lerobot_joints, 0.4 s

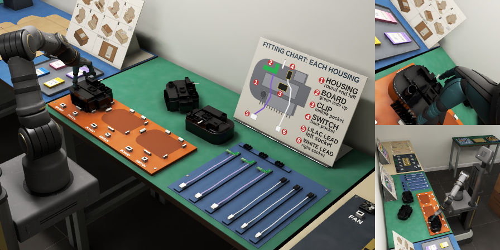R joints -83 20 -40 105 -22 33 57, 425 314 108, 1 -1 -100, 99 10 1, 61, tips 13 -11 103, 13 89 104, 5 36 62. Torso joints 461. Base. Camera -543 -1246 1079, 58 61 -55, 72 -69 -1
{"j1.pos": -83.0, "j2.pos": 20.2, "j3.pos": -40.2, "j4.pos": 104.6, "j5.pos": -22.0, "j6.pos": 32.8, "j7.pos": 57.5, "grip.pos": 75, "thumb_x.pos": 12.8, "thumb_y.pos": -10.6, "thumb_z.pos": 103.2, "index_x.pos": 13.1, "index_y.pos": 89.5, "index_z.pos": 103.6, "middle_x.pos": 5.4, "middle_y.pos": 36.3, "middle_z.pos": 61.9, "t1.pos": 461.1, "forward.pos": 0.0, "left.pos": 0.0, "turn_left.pos": 0.0}

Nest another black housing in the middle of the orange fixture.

{"j1.pos": -82.9, "j2.pos": 17.4, "j3.pos": -39.9, "j4.pos": 102.0, "j5.pos": -22.1, "j6.pos": 37.7, "j7.pos": 55.3, "grip.pos": 75, "thumb_x.pos": 13.4, "thumb_y.pos": -10.9, "thumb_z.pos": 103.1, "index_x.pos": 13.2, "index_y.pos": 90.0, "index_z.pos": 103.3, "middle_x.pos": 5.4, "middle_y.pos": 36.4, "middle_z.pos": 61.4, "t1.pos": 461.1, "forward.pos": 0.0, "left.pos": 0.1, "turn_left.pos": 0.0}
